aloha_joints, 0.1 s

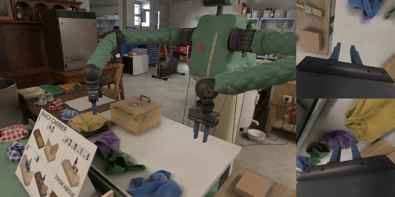R joints 91 27 -107 76 -86 73 -107, 927 -119 184, 0 0 -100, -42 -91 0, 30. L joints 96 64 -113 110 86 -72 54, 708 398 192, 0 -1 -100, 14 -99 1, 30. Torso joints 796. Camera 1325 798 616, -60 -72 -35, -77 63 2
[1.682, 1.115, -1.977, 1.920, 1.504, -1.256, 0.951, 0.28, 1.580, 0.470, -1.871, 1.326, -1.494, 1.280, -1.865, 0.27, 0.796]

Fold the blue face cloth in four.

[1.683, 1.116, -1.976, 1.922, 1.504, -1.257, 0.952, 0.28, 1.577, 0.420, -1.862, 1.327, -1.500, 1.283, -1.776, 0.27, 0.796]
